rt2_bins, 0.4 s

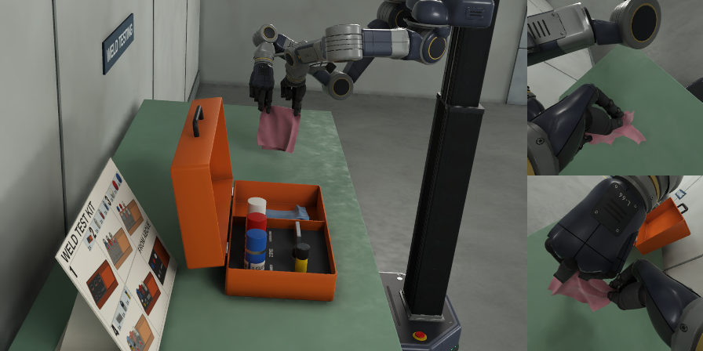R 504 -1 171, 0 0 -100, 0 100 0, 0, tips 17 41 124, 25 53 126, 3 46 123, -10 43 56, -22 42 51. L 404 0 171, 0 1 -100, 0 100 1, 0, tips 14 -36 126, 23 -48 125, 7 -50 126, -10 -43 56, -22 -42 51. Base. Camera 558 2066 837, -3 -92 -40, -100 0 7

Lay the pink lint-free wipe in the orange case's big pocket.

0 128 129 128 128 128 128 255 128 128 128 128 128 128 128 128 128 128 128 128 128 128 128 128 129 128 128 128 128 255 128 128 128 128 128 128 128 128 128 128 128 128 128 128 128 123 209 128
